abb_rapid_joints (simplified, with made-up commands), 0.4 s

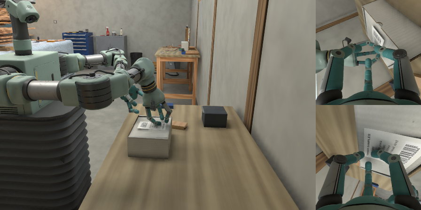R joints 93 17 -87 91 -129 91 75, 579 17 105, 31 21 -93, -87 46 -19, 23, tips 0 -20 146, 18 6 146, -17 10 147. L joints 94 55 -109 134 18 -27 94, 475 54 149, 51 -79 -34, -34 18 -93, 36, tips 0 25 146, 23 -13 146, -23 -13 146. Torso joints 264. Base. Camera 637 -989 503, -7 95 -31, 100 8 1
T_ROB_R: MoveAbsJ [92.9,16.8,-87.4,91.2,-129.2,91.3,74.9], v10, fine, tool0;
T_ROB_R: g_MoveTo 22.6;
T_ROB_R: Set_thumb [0.0,-19.6,146.4];
T_ROB_R: Set_index [17.6,5.6,146.3];
T_ROB_R: Set_middle [-17.1,10.0,146.5];
T_ROB_L: MoveAbsJ [94.2,55.1,-108.9,134.4,17.9,-26.9,93.5], v10, fine, tool0;
T_ROB_L: g_MoveTo 35.8;
T_ROB_L: Set_thumb [0.0,25.0,146.2];
T_ROB_L: Set_index [23.2,-13.3,146.5];
T_ROB_L: Set_middle [-22.6,-12.9,146.3];
Set_torso [263.8];
Set_base [0.0,0.0,0.0];

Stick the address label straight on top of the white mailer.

T_ROB_R: MoveAbsJ [93.1,18.8,-87.8,102.1,-131.7,93.7,83.5], v150, fine, tool0;
T_ROB_R: g_MoveTo 33.8;
T_ROB_R: Set_thumb [0.0,-19.5,146.7];
T_ROB_R: Set_index [31.8,14.4,151.5];
T_ROB_R: Set_middle [-17.3,10.3,146.6];
T_ROB_L: MoveAbsJ [130.5,54.8,-146.3,121.6,15.5,17.0,78.0], v400, fine, tool0;
T_ROB_L: Set_index [23.2,-12.8,147.2];
T_ROB_L: Set_middle [-22.6,-12.5,146.0];
Set_torso [262.5];
Set_base [-0.1,-0.1,0.0];
